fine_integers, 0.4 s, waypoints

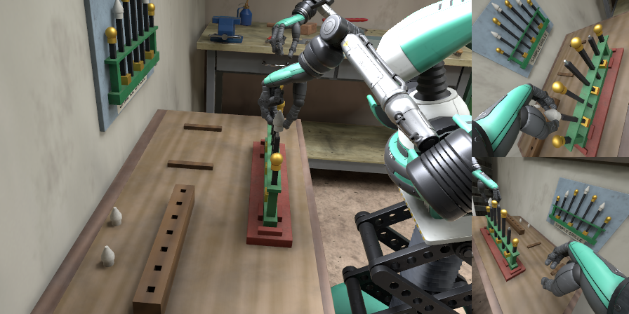R 427 -394 279, 1 42 -91, 84 49 24, 24, tips 15 27 124, 24 66 125, 6 66 125, -10 40 66, -21 39 60. L 451 119 266, 8 12 -99, -82 57 0, 19, tips 15 -28 124, 24 -62 126, 6 -63 125, -10 -43 56, -22 -42 51. Base. Camera 497 935 615, 5 -88 -48, -100 -8 5
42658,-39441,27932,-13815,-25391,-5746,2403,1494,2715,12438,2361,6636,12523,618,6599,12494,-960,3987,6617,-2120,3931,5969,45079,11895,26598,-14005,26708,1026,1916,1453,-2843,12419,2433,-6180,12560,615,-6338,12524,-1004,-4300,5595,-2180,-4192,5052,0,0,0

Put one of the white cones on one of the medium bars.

42666,-39438,27925,-13814,-25389,-5745,2445,1516,2772,12378,2359,6577,12522,622,6663,12580,-961,3987,6626,-2098,3931,5888,45173,11877,26238,-14018,26716,638,412,1562,-3851,12154,2311,-5526,12373,569,-5885,12326,-1015,-4322,5576,-2142,-4194,5048,11,0,-1
